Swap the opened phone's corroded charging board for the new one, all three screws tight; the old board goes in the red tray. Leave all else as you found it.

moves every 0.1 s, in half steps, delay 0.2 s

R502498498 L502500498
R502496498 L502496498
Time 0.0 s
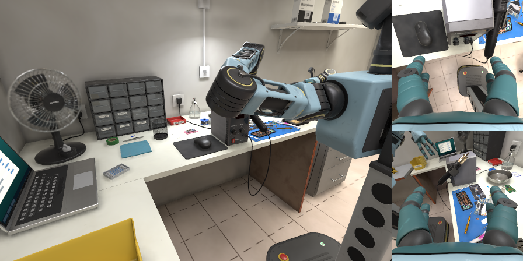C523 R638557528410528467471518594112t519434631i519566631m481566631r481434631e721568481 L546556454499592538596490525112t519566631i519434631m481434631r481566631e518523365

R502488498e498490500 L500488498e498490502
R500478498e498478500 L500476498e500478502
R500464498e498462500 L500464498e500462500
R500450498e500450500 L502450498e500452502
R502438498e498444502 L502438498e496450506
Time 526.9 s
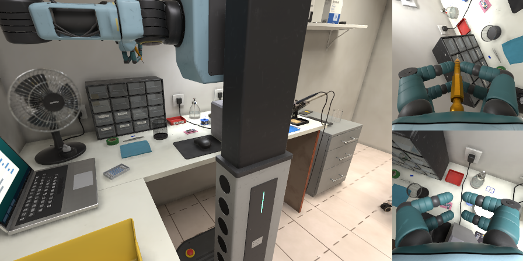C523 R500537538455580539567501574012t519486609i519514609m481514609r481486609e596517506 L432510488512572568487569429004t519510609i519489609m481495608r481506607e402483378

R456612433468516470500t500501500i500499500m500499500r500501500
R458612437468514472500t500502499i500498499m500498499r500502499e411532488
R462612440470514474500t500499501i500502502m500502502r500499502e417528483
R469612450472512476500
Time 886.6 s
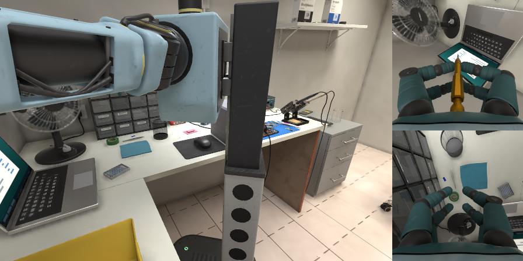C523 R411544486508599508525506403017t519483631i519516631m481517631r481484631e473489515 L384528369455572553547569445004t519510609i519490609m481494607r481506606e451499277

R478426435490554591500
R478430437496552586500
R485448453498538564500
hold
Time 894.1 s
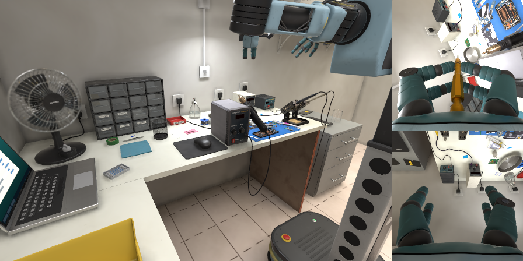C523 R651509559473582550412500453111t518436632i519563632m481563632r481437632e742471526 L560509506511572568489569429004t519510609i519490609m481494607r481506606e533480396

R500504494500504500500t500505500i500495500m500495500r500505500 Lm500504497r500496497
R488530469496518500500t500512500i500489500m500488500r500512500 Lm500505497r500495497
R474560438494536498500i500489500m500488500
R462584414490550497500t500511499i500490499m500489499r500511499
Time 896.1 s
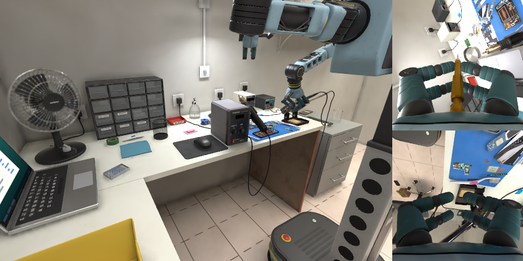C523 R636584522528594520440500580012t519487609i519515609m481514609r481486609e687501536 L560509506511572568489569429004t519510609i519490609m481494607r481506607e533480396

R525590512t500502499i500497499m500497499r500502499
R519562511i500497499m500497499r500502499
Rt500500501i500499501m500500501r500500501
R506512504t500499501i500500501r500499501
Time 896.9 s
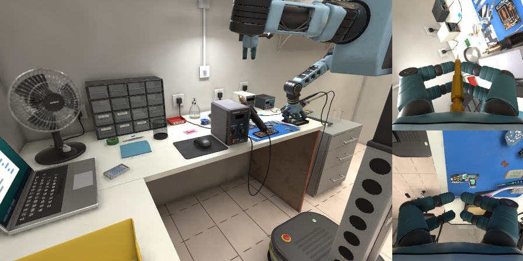C523 R640603524527595515451500587008t519488609i519512609m481512609r481488609e689512532 L560509506511572568489569429004t519510609i519490609m481494607r481506607e533480396

hold
R502498502
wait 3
R504514498
R504530498500498500500e490510493
R504544498500496500500
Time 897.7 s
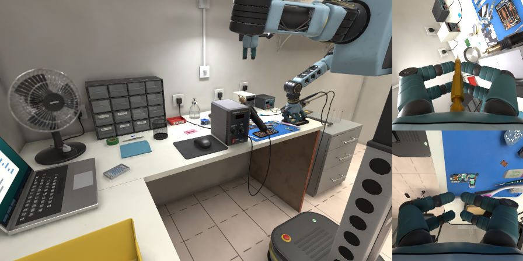C523 R640603524527595515451500587008t519488609i519512609m481512609r481488609e689512532 L560509506511572568489569429004t519510609i519490609m481494607r481506607e533480396

R504548498500494500500
R504542498
R504532498
R504524498
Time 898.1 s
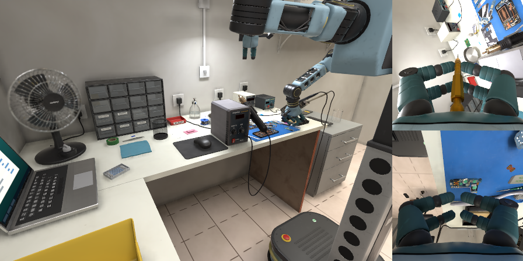C523 R640609524527595516450500586008t519488609i519512609m481512609r481488609e687515530 L560509506511572568489569429004t519510609i519490609m481494607r481506607e533480396

R504518498
R502512500
hold
hold
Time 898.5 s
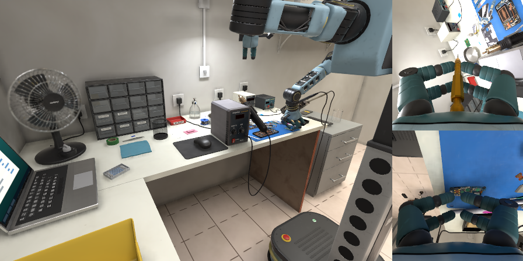C523 R640614524527595516449500586008t519488609i519512609m481512609r481488609e686517529 L560509506511572568489569429004t519510609i519490609m481494607r481506607e533480396

hold
R504500500
R506498500
R508500499
Ri500501502
R506502500
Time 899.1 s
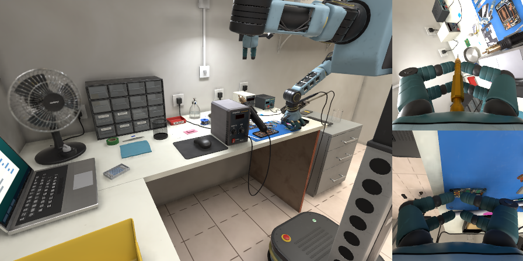C523 R640614524527595516449500586008t519488609i519512608m481512609r481488609e686517529 L560509506511572568489569429004t519510609i519490609m481494607r481506607e533480396

R504504500
hold
hold
hold
R504500498
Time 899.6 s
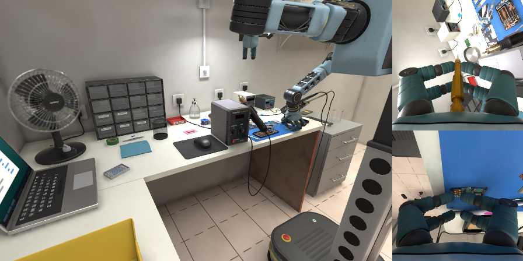C523 R641614524527595516449500586007t519488609i519511608m481512609r481488609e687517529 L560509506511572568489569429004t519510609i519490609m481494607r481506607e533480396

R504498500
R506498500i500502503
R506500502
R504504502i500502502
R504506502
hold
Ri500503502
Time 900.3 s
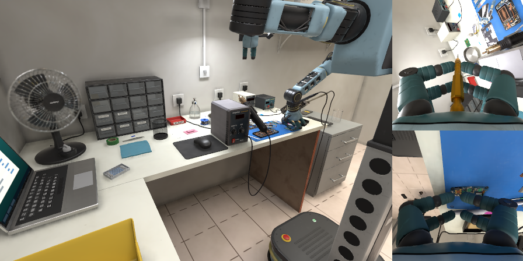C523 R641614524527595516449500586007t519488609i519511609m481512609r481488609e687517529 L560509506511572569489569429004t519510609i519490609m481494607r481506607e533480396

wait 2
Rt500505500i500497502m500495500r500505500
Ri500496501
Rt500499500m500495500r500505500
Rt500497501i500495501m500495500r500505500
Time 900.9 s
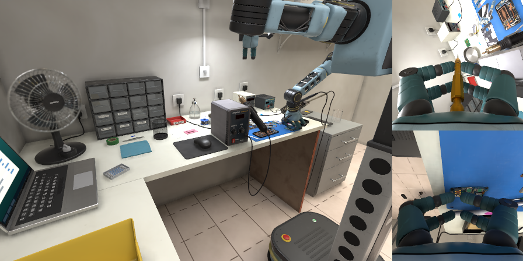C523 R641614524527595516449500586004t519490609i519510608m481510609r481490609e687517529 L560509506511572568489569429004t519510609i519490609m481494607r481506607e533480396

Rt500501500i500499499m500499499r500501499
Rt500504499i500497498m500497497r500503497
Rt500505498i500496497m500496496r500504496
Rm500496496
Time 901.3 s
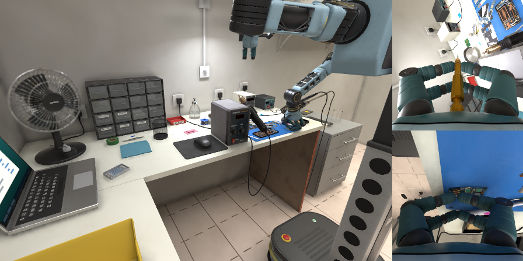C523 R641614524527595516449500586001t519491609i519508609m481507610r481493609e687517529 L560509506511572568489569429004t519510609i519490609m481494607r481506607e533480396

Rt500504498m500496497
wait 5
R504500498
R504498498
R504494498
R502490500
R502486500t500502498i500496497m500498498r500502498
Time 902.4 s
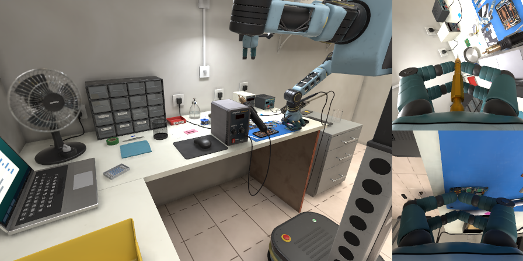C523 R641614524527595516449500586000t519492609i519509609m481506608r481494608e687517529 L560509506511572568489569429004t519510609i519490609m481494607r481506607e533480396

R502484500t500501499i500497498m500499500r500501500
R502484498
R502486500
R502490500m500499499r500501499
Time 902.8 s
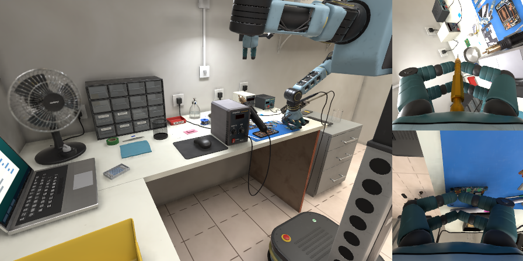C523 R641613524527595516449500586000t519492609i519509609m481506608r481494608e688517530 L560509506511572568489569429004t519510609i519490609m481494607r481506607e533480396

hold
hold
hold
R502480498
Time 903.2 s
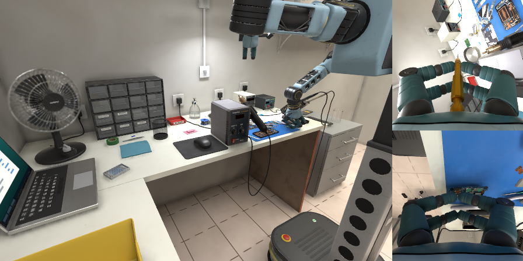C523 R641611524527595516449500586000t519492609i519509609m481507609r481493608e688516531 L560509506511572568489569429004t519510609i519490609m481494607r481506607e533480396

R500460498e505474514
R500436500500498500500
R500420500500494500500t500502499
R496396498502486498500i500496497m500498498r500502498
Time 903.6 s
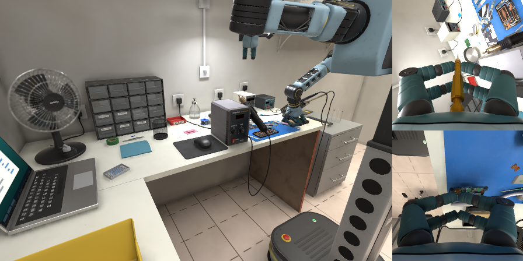C523 R641607524527595516449500586000t519492609i519509609m481507609r481493608e689514531 L560509506511572568489569429004t519510609i519490609m481494607r481506607e533480396

R492376497504476498500m500497498
R490362497504470496500r500503498e504428524
R488356497504466496500t500503498i500495496m500496498e501420522
R490354505506464496500m500496497r500504497
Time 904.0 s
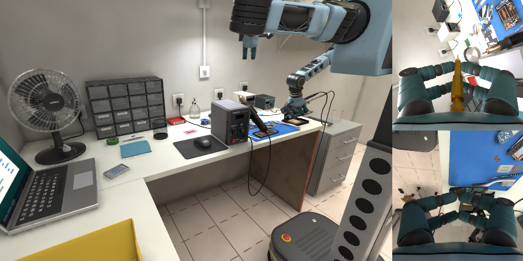C523 R640588524525595520440499580000t519492609i519508609m481506608r481494608e692504536 L560509506511572568489569429004t519510609i519490609m481494607r481506607e533480396

R493354514506462494500i500494496
R500358532508458493500t500504497
R507364548508456493500
R512370561508452493500e547416507
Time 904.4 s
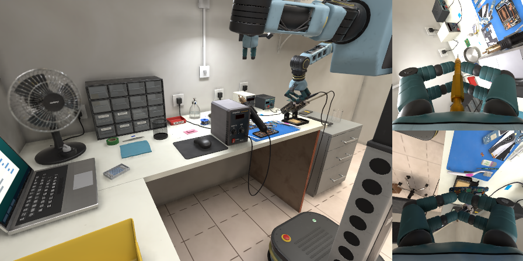C523 R638568525522594527427498568000t519492609i519508609m481506608r481494608e693494539 L560509506511572569489569429004t519510609i519490609m481494607r481506607e533480396

R515372571508452493500e554424502
R517374577508450493500e564426498
R519376579510452493500
R519376579510452493500
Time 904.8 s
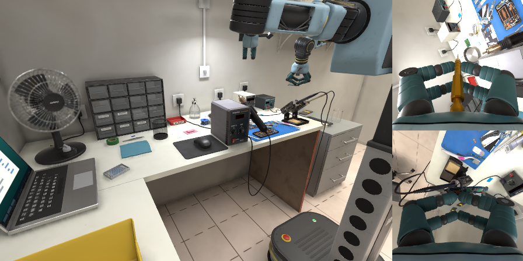C523 R640545537516592537410498544000t519492609i519508609m481506608r481494608e702479540 L560509506511572568489569429004t519510609i519490609m481494607r481506607e533480395

R519376579510452495500
R519378579510450495500
R519384575508454495500
R514416555506466496500
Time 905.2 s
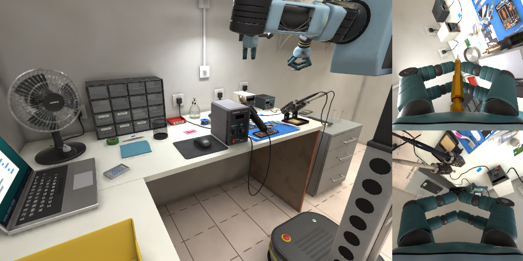C523 R642525549507590544402499518000t519492609i519509609m481506608r481494608e714470538 L560509506511572569489569429004t519510609i519490609m481494607r481506607e533480395

R508450532
hold
R502494502502498500500t500503498i500495496m500497498r500503498
Rt500502499i500496497m500499499r500501499
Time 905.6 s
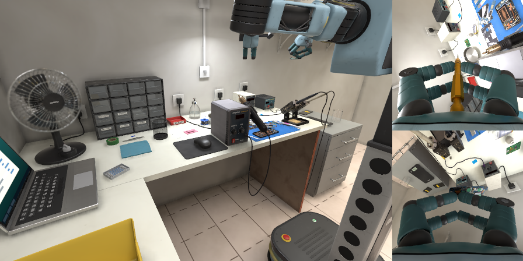C523 R644515556502589546400500504000t519492609i519509609m481506608r481494608e719468536 L560509506511572568489569429004t519510609i519490609m481494607r481506607e533480396

Ri500497498m500499500r500501500
hold
hold
Ri500497497 L539520510484490499500
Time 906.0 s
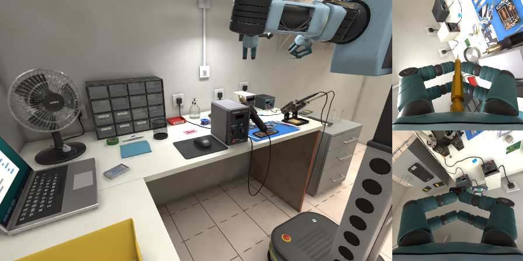C523 R644515557502588547400500503000t519492609i519509609m481506608r481493608e719468536 L560509506511572568489569429004t519510609i519490609m481494607r481506607e533480396

L578544523466480496500
L608564533452470495500
L621572538448466495500
L621578536449458493500
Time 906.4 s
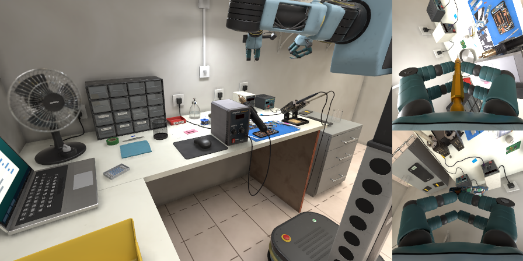C523 R643515556502588547400500503000t519492609i519509609m481507609r481493608e719468536 L566513508508579561494562422004t519510609i519490609m481494607r481506607e532478401

L616586532453452491500
L608594527459442489500
L600602526463434486500
L594608524467428486500
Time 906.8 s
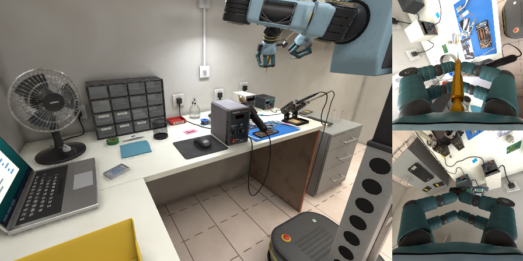C523 R644515557502588547400500503000t519492609i519509609m481507609r481493608e719468536 L587528514499594535520535408004t519510609i519490609m481494607r481506607e535471439

L592612526469424486500
L590612526471424486500
L588614524473420486500
L582610523477412485500
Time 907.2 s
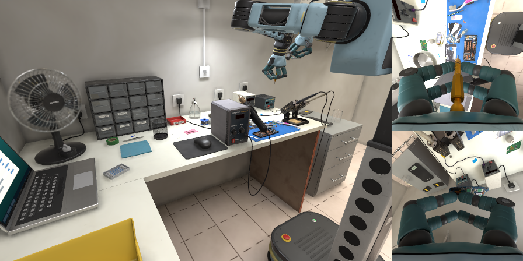C523 R644515557502588547400500503000t519492609i519509609m481507609r481493608e719468536 L601546518496599516557515419004t519510609i519490609m481494607r481506607e547476460

L573608519481400487500
L559598514487388489500
L545590511493382492500
L530580506500378494500
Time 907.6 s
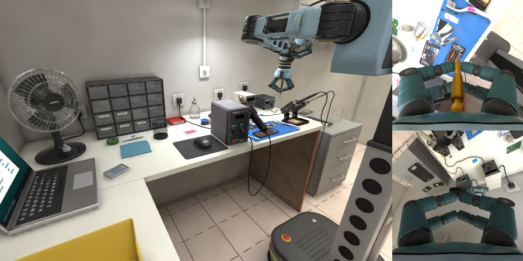C523 R644515557502588547400500503000t519492609i519509609m481507609r481493608e719468536 L612561521498600502587503450004t519510609i519490609m481494607r481506607e556485470

L522574505502376498500
L518570503502376498500
L516570503502376500500
L512572503502376500500e526542504
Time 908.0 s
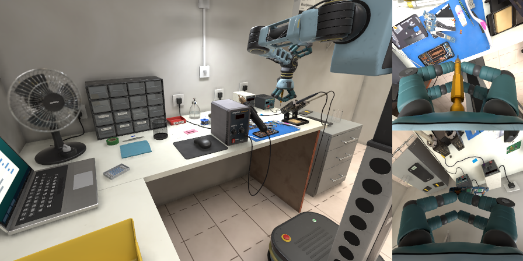C523 R644515557502588547400500503000t519492609i519509609m481507609r481493608e719468536 L618574523500600499599501514004t519510609i519490609m481494607r481506607e564494474

Re498492498 L510576501502376500500
L506578500502376500500
L502582498502378500500
L500582498502386500500
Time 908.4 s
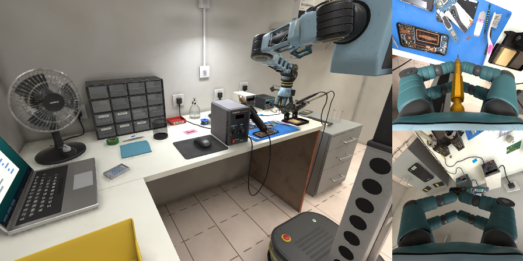C523 R644515557501588547400500503000t519492609i519509609m481507609r481493608e719467536 L620588523500600499562501579004t519510609i519490609m481494607r481506607e569503475

L500578498502400500500
L500564496502430502500
L500548496502460500500
L500536496
